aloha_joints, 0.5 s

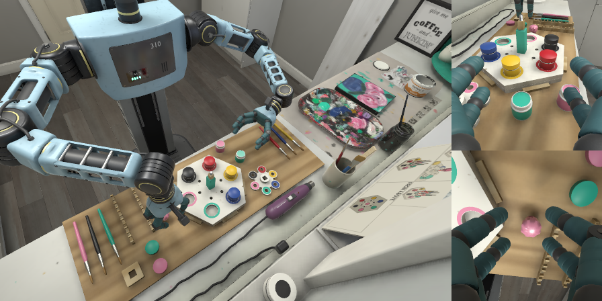R joints 96 34 -97 82 -85 87 -52, 538 -156 92, 0 0 -100, 17 -99 0, 36, tips 18 -26 131, 19 26 131, -19 25 131, -19 -27 131. L joints 2 68 -15 108 143 -54 4, 446 189 118, 24 -95 -22, -97 -24 0, 85, tips 19 50 131, 19 -50 131, -19 -50 131, -19 50 131. Torso joints 580. Base. Camera 789 -194 720, -44 38 -81, 57 82 7
[0.040, 1.190, -0.259, 1.886, 2.497, -0.934, 0.064, 0.76, 0.019, 0.050, 0.131, 0.019, -0.050, 0.131, -0.019, -0.050, 0.131, -0.019, 0.050, 0.131, 1.669, 0.587, -1.695, 1.440, -1.486, 1.510, -0.899, 0.32, 0.018, -0.026, 0.131, 0.019, 0.026, 0.131, -0.019, 0.025, 0.131, -0.019, -0.027, 0.131, 0.580, 0.000, 0.000, 0.000]

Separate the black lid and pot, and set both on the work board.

[-0.028, 1.196, -0.195, 1.913, 2.510, -0.911, 0.062, 0.75, 0.019, 0.050, 0.131, 0.019, -0.050, 0.131, -0.019, -0.050, 0.130, -0.019, 0.050, 0.131, 1.666, 0.456, -1.684, 1.744, -1.495, 1.481, -0.557, 0.32, 0.019, -0.026, 0.131, 0.019, 0.026, 0.131, -0.019, 0.026, 0.131, -0.019, -0.026, 0.131, 0.580, 0.000, 0.000, 0.000]
